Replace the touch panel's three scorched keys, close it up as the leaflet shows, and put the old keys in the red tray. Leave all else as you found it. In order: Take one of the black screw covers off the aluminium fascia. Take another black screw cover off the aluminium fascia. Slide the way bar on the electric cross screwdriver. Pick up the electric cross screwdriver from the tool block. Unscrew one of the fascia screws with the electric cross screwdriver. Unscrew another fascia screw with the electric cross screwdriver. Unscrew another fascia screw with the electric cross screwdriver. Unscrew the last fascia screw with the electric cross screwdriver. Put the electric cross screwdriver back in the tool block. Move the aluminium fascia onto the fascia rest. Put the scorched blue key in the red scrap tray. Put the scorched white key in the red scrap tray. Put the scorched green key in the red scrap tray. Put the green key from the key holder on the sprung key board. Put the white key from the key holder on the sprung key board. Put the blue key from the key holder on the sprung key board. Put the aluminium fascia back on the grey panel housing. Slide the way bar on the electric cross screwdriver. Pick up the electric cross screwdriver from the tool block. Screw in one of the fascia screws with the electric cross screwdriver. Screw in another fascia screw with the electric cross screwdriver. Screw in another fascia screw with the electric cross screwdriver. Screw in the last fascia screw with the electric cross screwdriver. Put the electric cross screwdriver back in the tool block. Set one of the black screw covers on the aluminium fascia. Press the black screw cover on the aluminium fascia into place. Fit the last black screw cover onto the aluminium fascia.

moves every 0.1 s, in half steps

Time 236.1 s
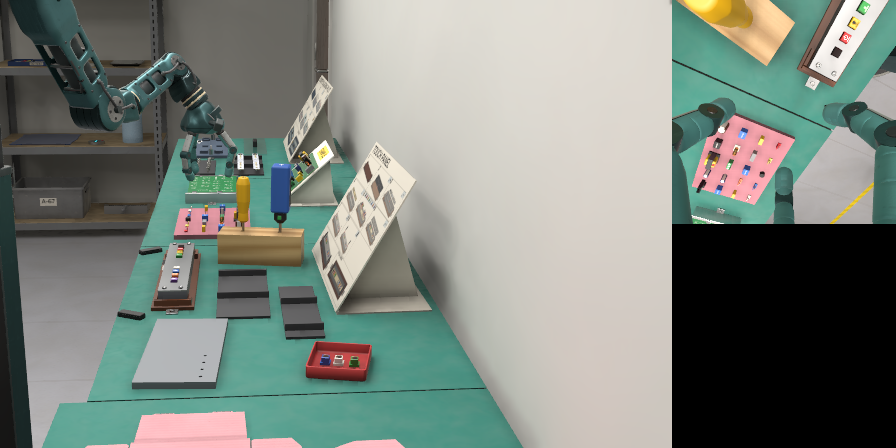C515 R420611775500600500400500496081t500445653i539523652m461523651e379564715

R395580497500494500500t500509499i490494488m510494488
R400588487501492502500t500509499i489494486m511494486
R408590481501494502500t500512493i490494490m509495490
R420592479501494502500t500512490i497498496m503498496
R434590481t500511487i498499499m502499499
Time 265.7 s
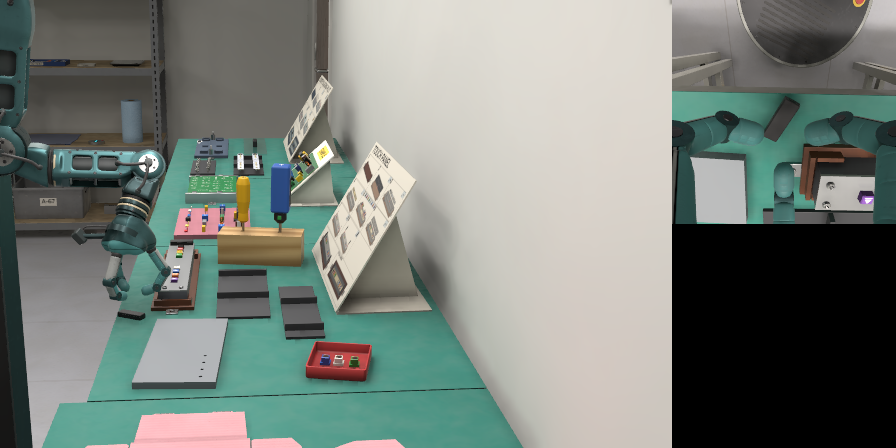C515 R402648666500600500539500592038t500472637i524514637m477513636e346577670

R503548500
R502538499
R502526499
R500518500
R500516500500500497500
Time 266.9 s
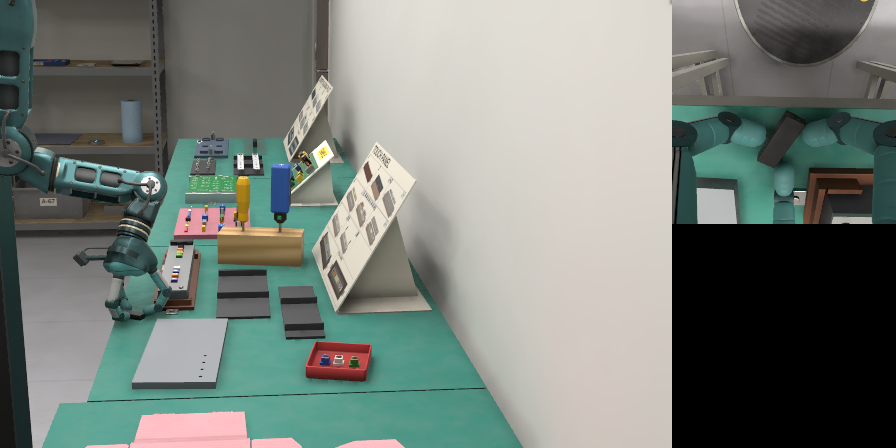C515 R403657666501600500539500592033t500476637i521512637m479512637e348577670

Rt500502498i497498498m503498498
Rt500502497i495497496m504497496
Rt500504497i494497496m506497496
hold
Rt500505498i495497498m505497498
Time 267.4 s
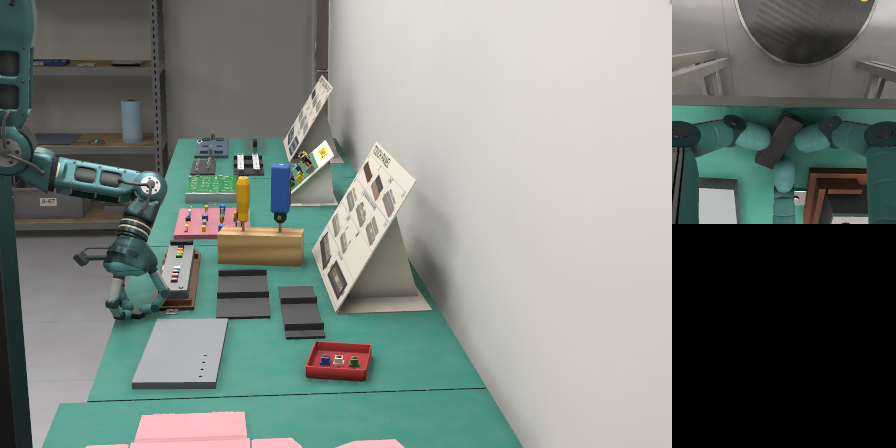C515 R403657666501600500539500592023t500478635i516509634m484509634e348577670

hold
hold
hold
R500484500
R501468502
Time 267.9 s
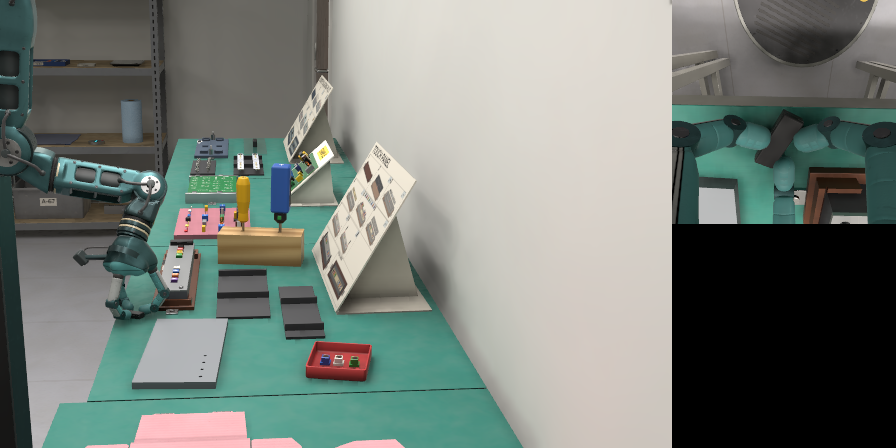C515 R403656666501600500539500592022t500478636i516509635m484509635e348577670

R510456510500492500500
R523452523500480500500
R541448542500462500500
R555448556501452502500
R560458560500448503500
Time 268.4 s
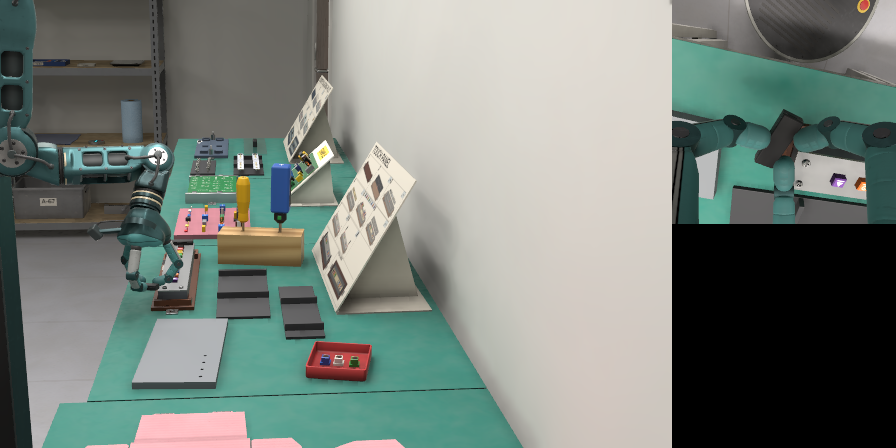C515 R410644674501600500516500599022t500478636i516509635m484509635e351578670

R554472555500454500500
R540492540500466500500
R523506525500478500500
R512508511
hold
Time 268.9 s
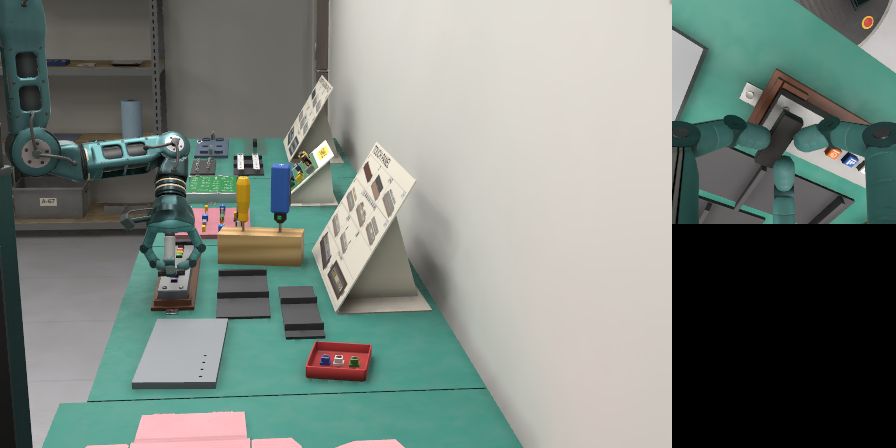C515 R419642683500600500489500599022t500478636i516509635m484509635e359578672

R502500499502500499500
hold
hold
R500514500500502500500
R502528499
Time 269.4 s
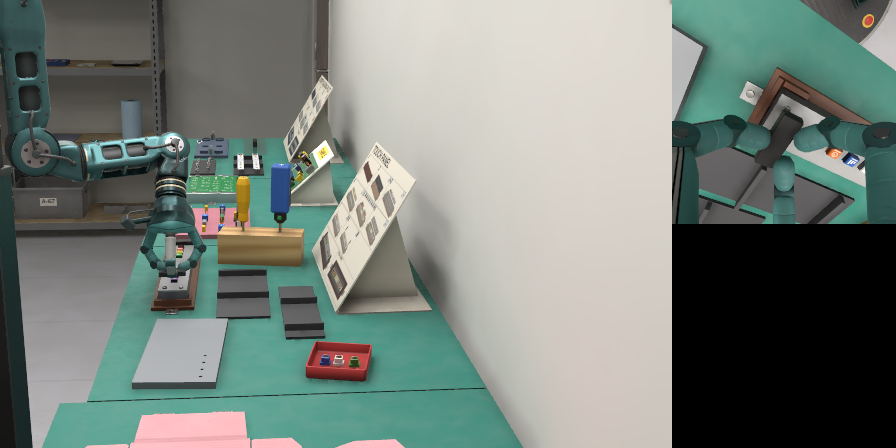C515 R420642683500600500489500599022t500478636i516509635m484509635e358578672

R502532499500502500500
R502526499
R500518500
R500510500
R500506500
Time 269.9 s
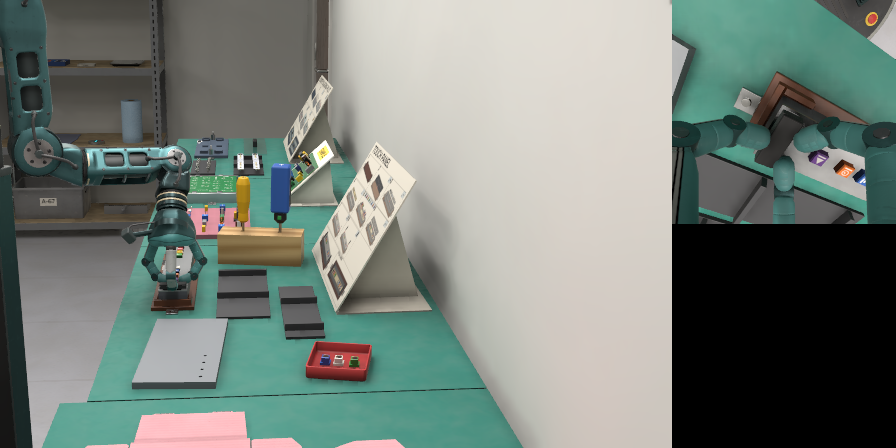C515 R420648683500600500490500600022t500478636i516509634m484509635e359578672

hold
hold
R500502500t500504499i497499499m503498499
R500500500t500501500i499499500m501499500
Rt500499500i501500500m499500500
Rt500499500i501501500m499501500
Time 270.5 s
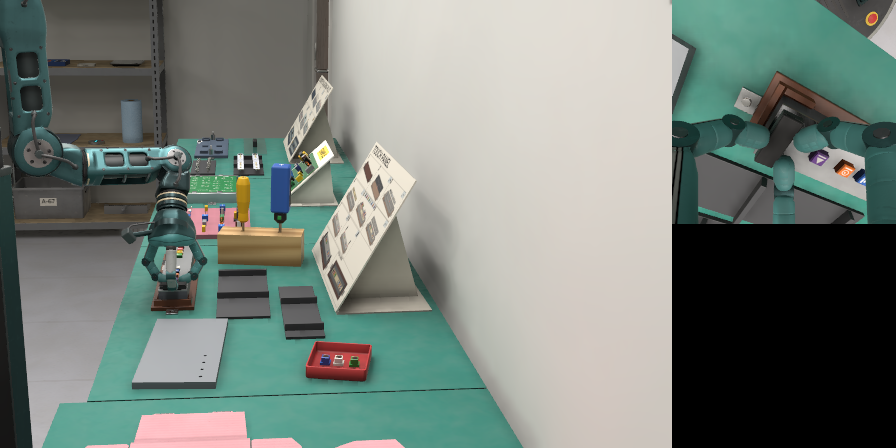C515 R420648683500600500490500600023t500477636i516509634m484509635e360578672

Rt500498500i502501500m498501500
Rt500498500i503502500m497502500
Rt500495500i506503500m494504500
Ri506503501m494503501
Rt500498500
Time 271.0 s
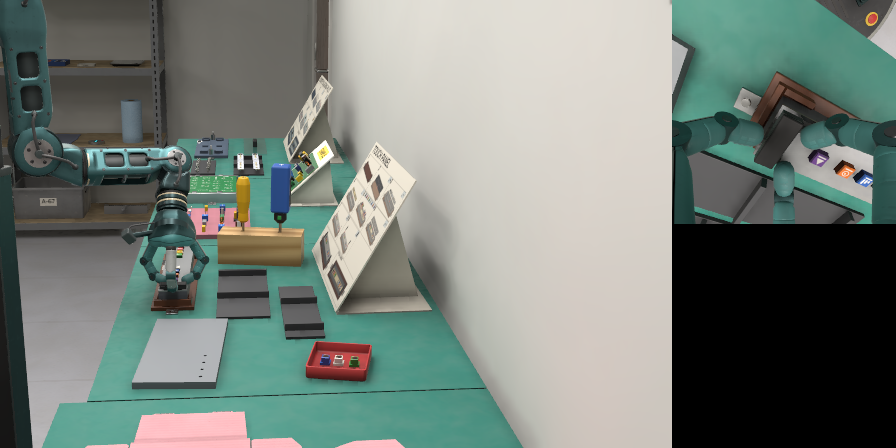C515 R420648683500600500490500600036t500472636i522513635m478513635e360578672

Ri503502501
R500498500i502501501m499501501
R500488500
R499478498
R498472497
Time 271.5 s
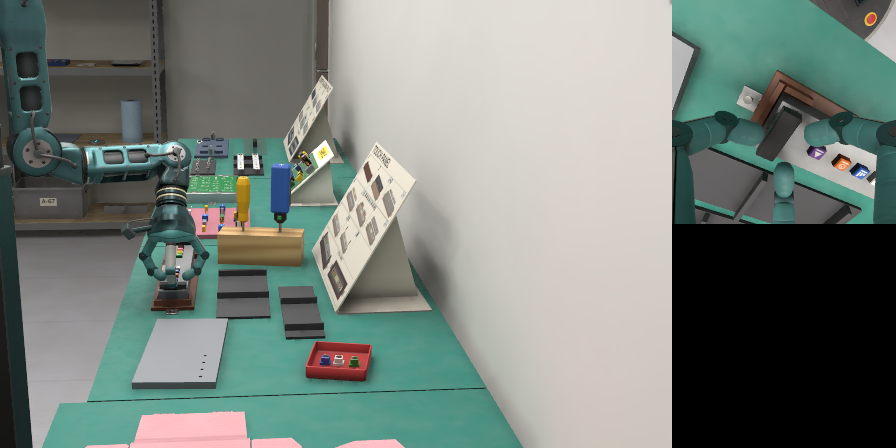C515 R420645683500600500490500600038t500472636i524514636m477513636e359578672

R496472495
R498482497
hold
hold
R502500499
R501500502
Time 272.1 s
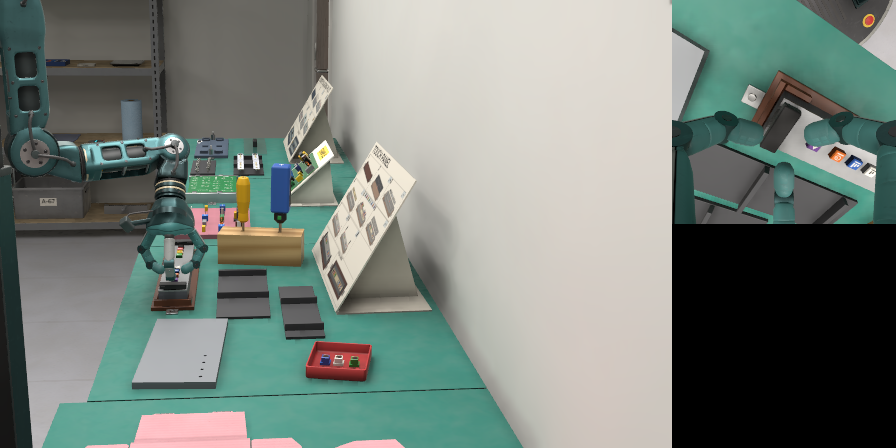C515 R420642682500600500490500600038t500472636i524514636m477513636e358578672

R498506517
R496512534
R496516531
R499518518
R501518507
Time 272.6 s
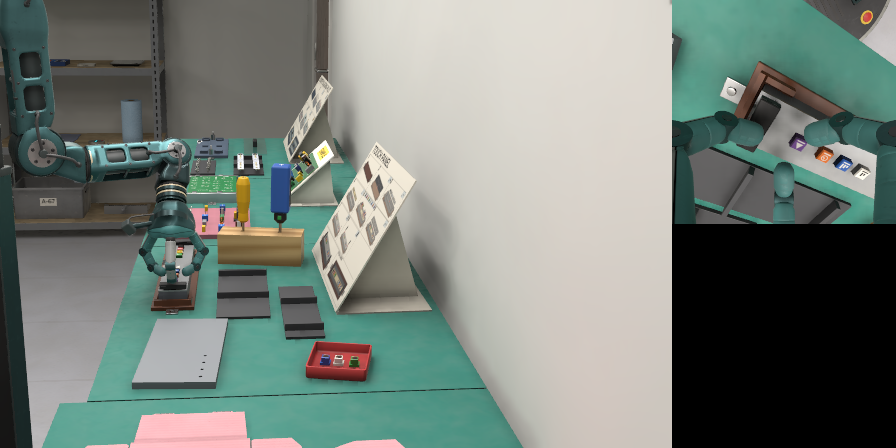C515 R419646688500600500490500600038t500472636i524514636m477513636e360578673

R501514502
R500508500t500500501
R500508500
R500510500
R501512502t500499503
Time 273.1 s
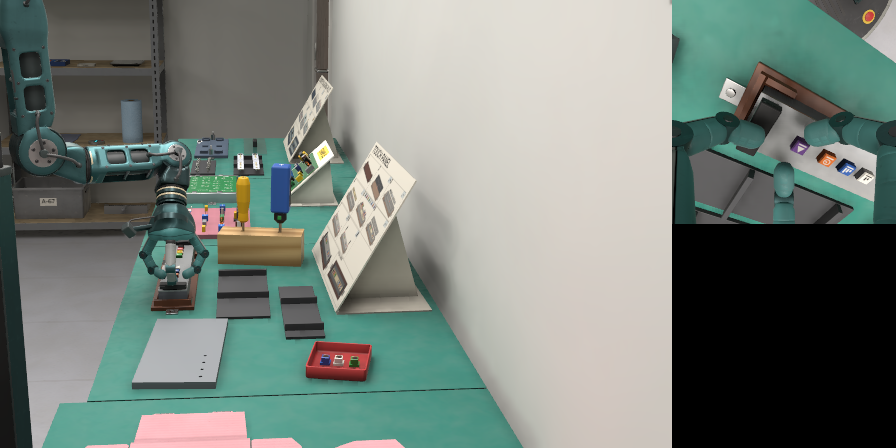C515 R419647687501600499491501600037t500474634i524514636m477513636e361578673

Rt500498504
R500512503t500498505
R500512503
R500514503t500497505
R500516503t500497506
Rt500496506
R501518504t500495507
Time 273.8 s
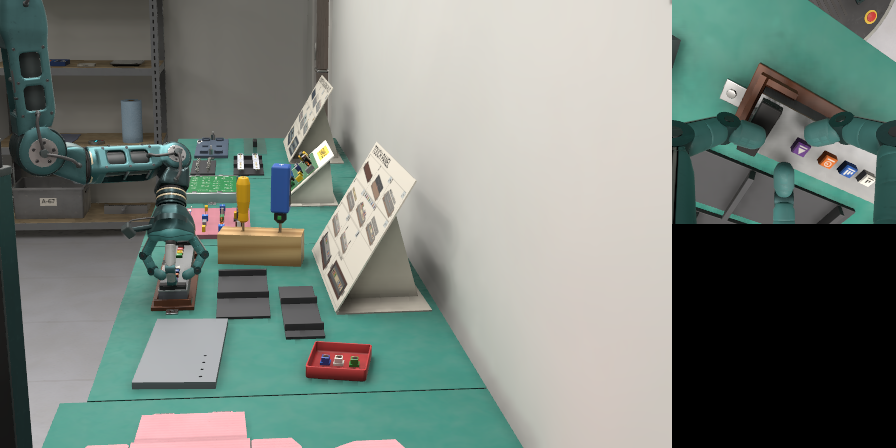C515 R419647687501600498491502600037t500474634i524514636m477513636e361578673

hold
R501514504t500495508
R500508503t500494508
R500500503t500494508
R501492502t500494507
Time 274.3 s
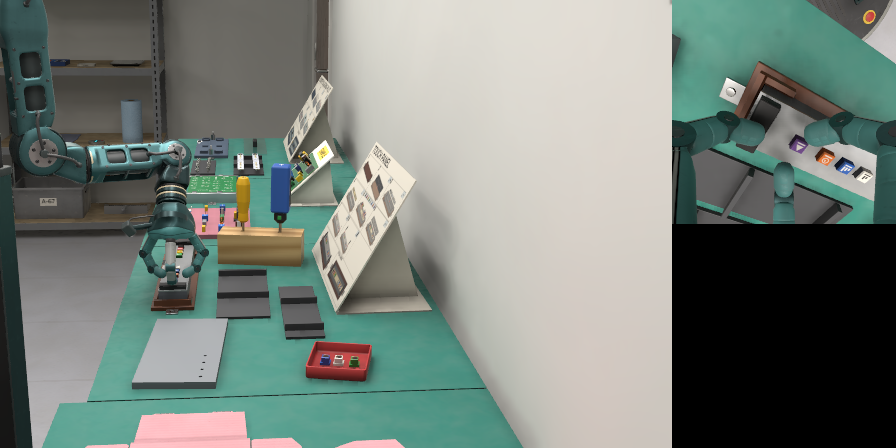C515 R419646688501600499491501600038t500473638i524514636m477513636e361578673

R501488494t500494506
R502484486
R500484474t500498500
R501486466t500503496
R502492473t500504494
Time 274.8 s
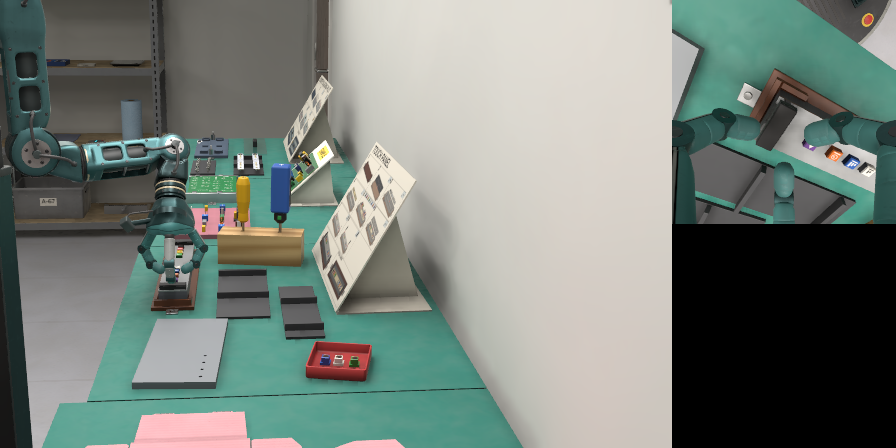C515 R419642682500600500490500600040t500470640i524514636m477513636e358578672

hold
R500500500t500502498
hold
hold
hold
R500510500
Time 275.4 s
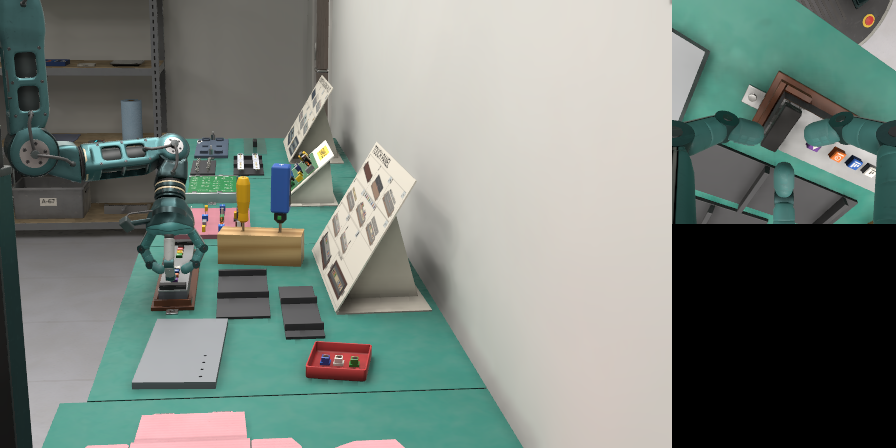C515 R419642682500600500490500600038t500472637i524514636m477513636e358578672

R500520500498498501500
R503522500
R503518500
R500514500
R500512500
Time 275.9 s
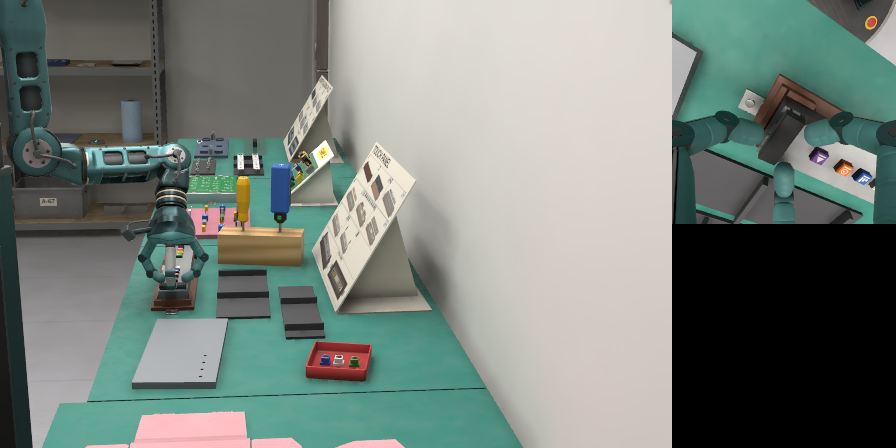C515 R420647682500600499489501599038t500472637i524514636m477513636e359578672

R500508500
hold
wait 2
Rt500506499i496498500m505497500
Rt500511499i491495500m509495500
Rt500511500i490494501m509495500
